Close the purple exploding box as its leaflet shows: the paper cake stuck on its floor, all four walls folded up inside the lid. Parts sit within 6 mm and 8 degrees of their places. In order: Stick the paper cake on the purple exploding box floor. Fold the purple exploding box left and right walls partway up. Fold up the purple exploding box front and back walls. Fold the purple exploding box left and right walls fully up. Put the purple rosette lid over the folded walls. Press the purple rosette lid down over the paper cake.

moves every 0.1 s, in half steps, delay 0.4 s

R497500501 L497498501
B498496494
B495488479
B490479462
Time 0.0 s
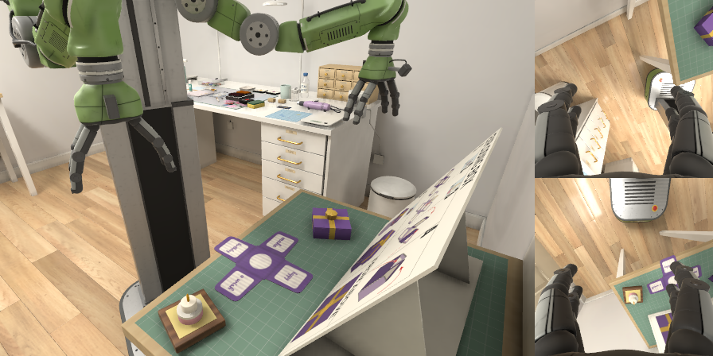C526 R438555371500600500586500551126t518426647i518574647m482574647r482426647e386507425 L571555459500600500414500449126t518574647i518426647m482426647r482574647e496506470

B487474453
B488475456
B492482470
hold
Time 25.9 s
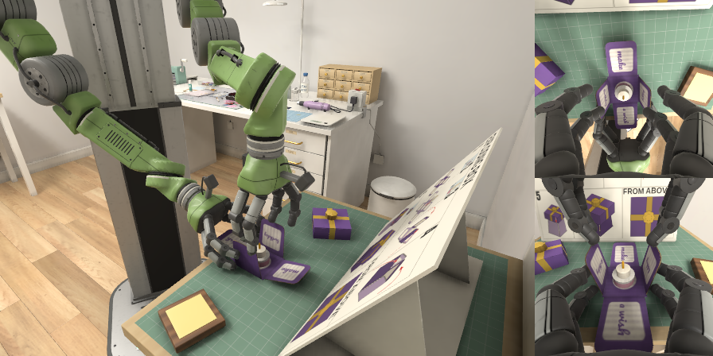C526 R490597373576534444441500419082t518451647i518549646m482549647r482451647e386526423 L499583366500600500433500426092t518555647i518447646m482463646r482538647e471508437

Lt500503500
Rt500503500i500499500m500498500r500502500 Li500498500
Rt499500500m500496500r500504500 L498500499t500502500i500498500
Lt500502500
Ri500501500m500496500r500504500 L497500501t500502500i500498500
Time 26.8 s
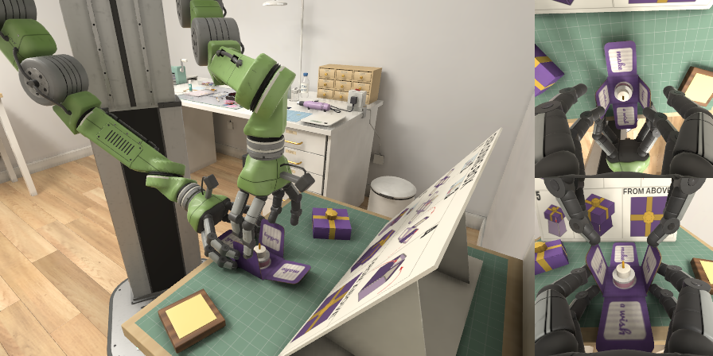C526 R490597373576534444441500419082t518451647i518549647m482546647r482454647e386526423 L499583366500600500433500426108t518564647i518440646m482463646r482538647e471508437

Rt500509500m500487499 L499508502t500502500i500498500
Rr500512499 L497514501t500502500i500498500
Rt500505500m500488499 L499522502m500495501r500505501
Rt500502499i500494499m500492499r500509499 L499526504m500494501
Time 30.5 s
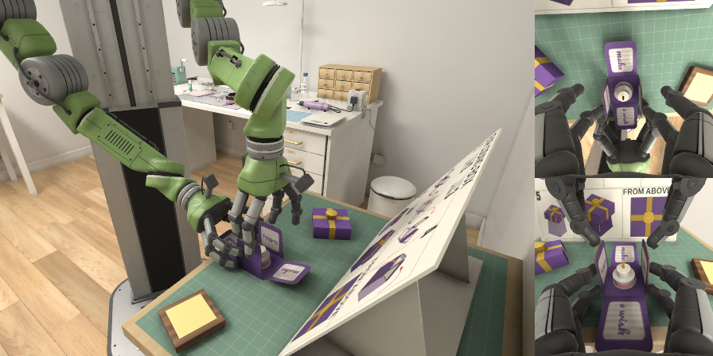C526 R490597373576534444441500419067t518458647i518541646m482542647r482458647e386525423 L499583366500600500432500427108t518560647i518436647m482463647r482537647e471508437

L502500505494500504500
L505500508489500507500
L505502508488500508500
L502504507488500508500
Rm500496499 L497504501492500505500
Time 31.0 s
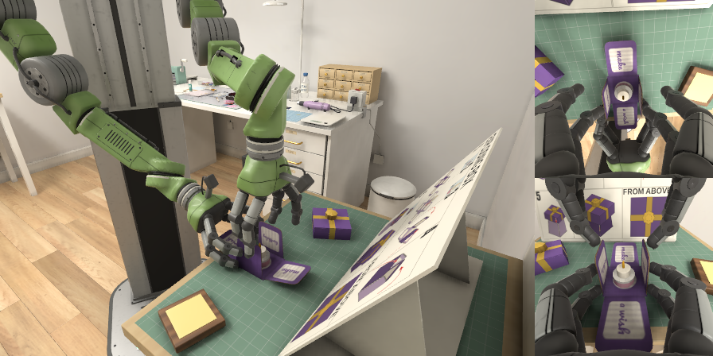C526 R490597373576534444441500419067t518458647i518541646m482542647r482458647e386526423 L499583366500600500432499427108t518560647i518436647m482463647r482537647e471508437

L494504498
L494500493
L492500493
L492502493503500497500
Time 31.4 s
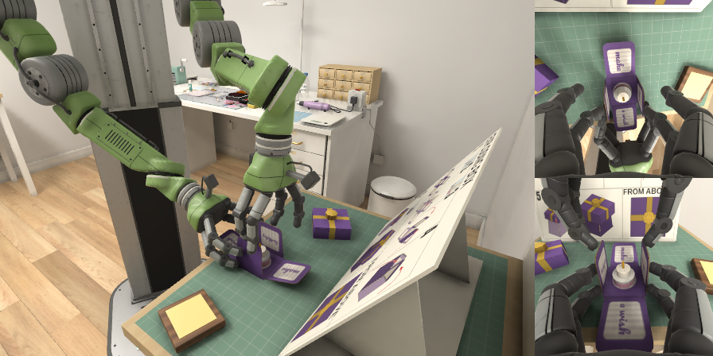C526 R490597373576534444441500419067t518458647i518541646m482542647r482458647e386526423 L499584367493599491432489427108t518560647i518436647m482463647r482537647e471510441

L495506496507500494500
L496508499509500493500
Rm500498500 L497510501511500493500
L499512504509500493500
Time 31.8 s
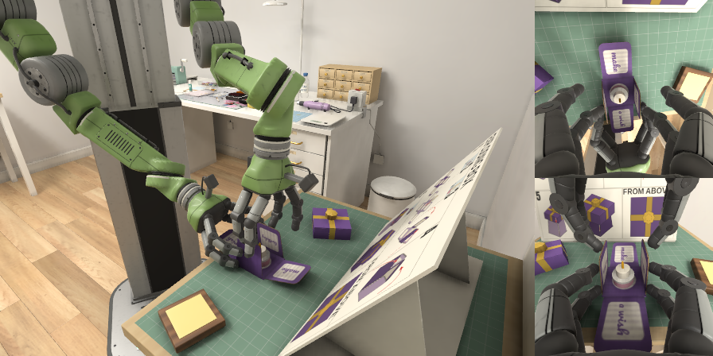C526 R490597373576534444441500419067t518458647i518541646m482541646r482458647e386526423 L498585365493599491432489427108t518560647i518436647m482463647r482537647e471510441

L500510504507500494500
hold
hold
hold
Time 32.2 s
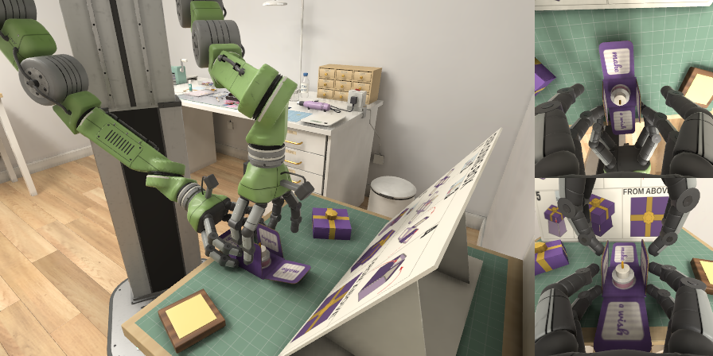C526 R490597373576534444441500419067t518458647i518541646m482541646r482458646e386525423 L498587365498600498432497427108t518560647i518436647m482463647r482537647e471509437

Rt500495500i500506500m500504500r500497500 L499500504t500499500
Rt500489500i500512500m500511500r500490500 L500502504
Rt500484500i500516500m500519500r500481500
Rt500481500i500518500m500520500r500479500
R494498504t500482500i500518500m500519500r500480500 L497500501
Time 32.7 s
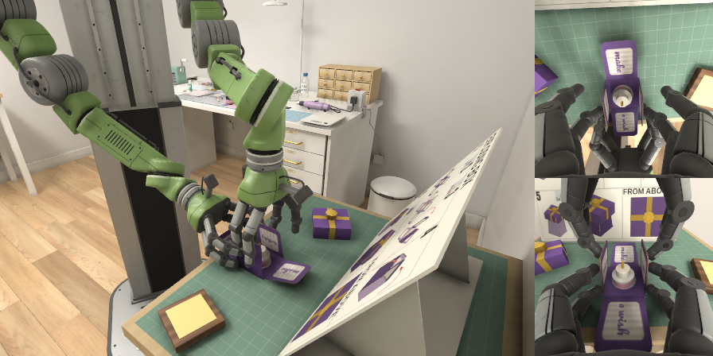C526 R490597373576534444441500419067t518458647i518541646m482541646r482458646e386526423 L498588365500600500432500427108t518560647i518436647m482463647r482537647e471510436

R488498510t500484500i500517501m500516500r500484500 L497504501
R477498517t500491500i500512500 L499514502
R470500523t500495500 L499524502
R473500520t500497500m500501500 L497532501
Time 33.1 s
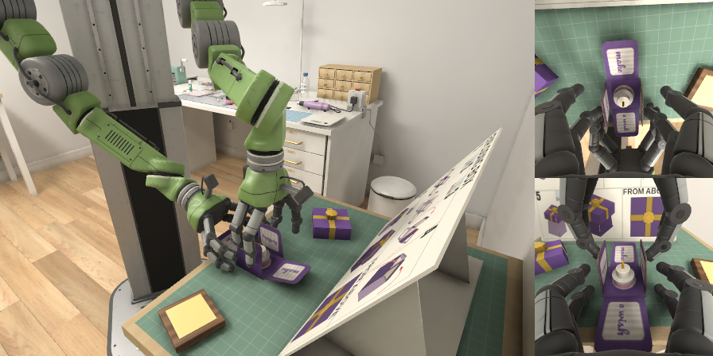C526 R490597373576534444441500419099t518442647i518556647m482558647r482442647e386526423 L499589366500600500432500427107t518559647i518436647m482462647r482538647e471510436

R482498514t500499500 L497534501
R491496507t500501500 L499530502r500500499
R494500504 L499522502m500501499
L499512502m500502499
